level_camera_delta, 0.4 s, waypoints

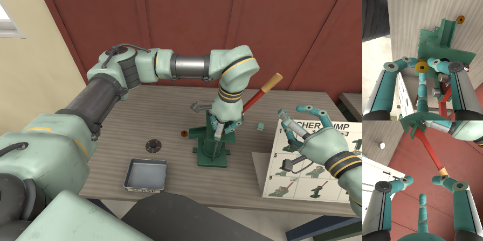R 301 359 336, -23 12 97, -3 -99 11, 46, tips 0 -31 147, 27 15 146, -27 16 146. L 127 457 362, 0 100 0, -59 0 81, 24, tips 0 20 146, 18 -10 146, -17 -9 146. Base. Head 26 48. Camera 674, 0 75 67, 100 0 0

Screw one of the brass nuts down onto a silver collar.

R500500500500500500501t500500500i500500500m500500500 L500501500500525500485t500493497i490506495m510504496 B500500500
